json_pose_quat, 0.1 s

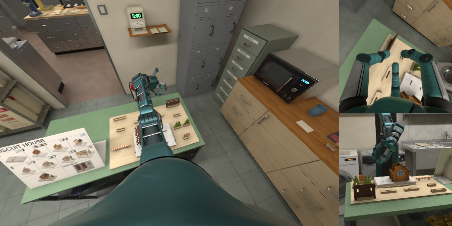R 733 37 242, 23 -61 -76, -94 -34 -1, 30, tips 0 -23 152, 20 12 152, -20 11 152. Base. Camera 103 -1 814, 59 -1 -81, -2 -100 0
{"arm": {"position": [0.733, 0.037, 0.242], "rotation": [0.196, 0.767, -0.540, 0.285], "gripper": 0.030, "thumb": [0.000, -0.023, 0.152], "index": [0.020, 0.012, 0.152], "middle": [-0.020, 0.011, 0.152]}, "base": [0.000, 0.000, 0.000]}

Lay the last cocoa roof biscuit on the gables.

{"arm": {"position": [0.733, 0.037, 0.219], "middle": [-0.020, 0.012, 0.152]}, "base": [0.000, 0.000, 0.001]}
